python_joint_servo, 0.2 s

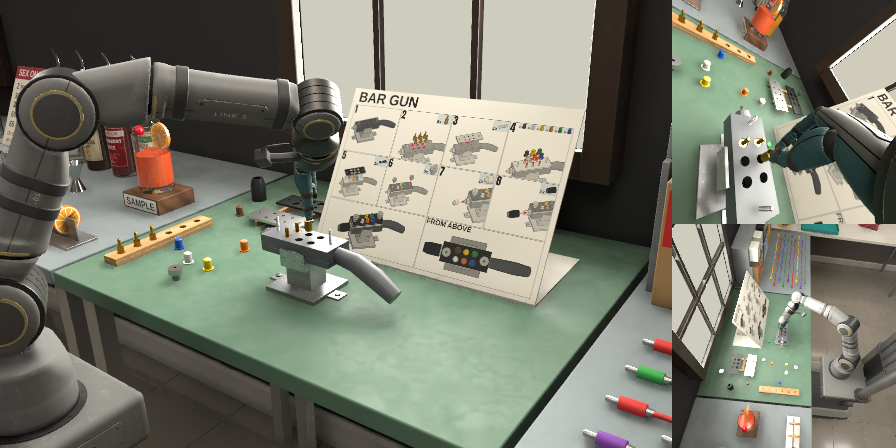R joints 32 18 -4 84 42 75 -91, 476 -156 908, 3 3 -100, 70 71 4, 0, tips 13 34 105, 13 50 106, 5 37 59. Torso joints 366. Base. Camera -268 -822 1284, 72 59 -37, 62 -78 -5
arm.servo_j([0.560, 0.317, -0.072, 1.470, 0.728, 1.313, -1.595])
arm.gripper.move(0.000)
arm.move_thumb(0.013, 0.034, 0.105)
arm.move_index(0.013, 0.050, 0.106)
arm.move_middle(0.005, 0.037, 0.059)
torso.move(0.366)
base.move(0.000, 0.000, 0.000)

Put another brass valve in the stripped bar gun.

arm.servo_j([0.566, 0.323, -0.071, 1.488, 0.740, 1.304, -1.613])
arm.move_thumb(0.013, 0.036, 0.104)
arm.move_index(0.013, 0.048, 0.105)
arm.move_middle(0.005, 0.037, 0.060)
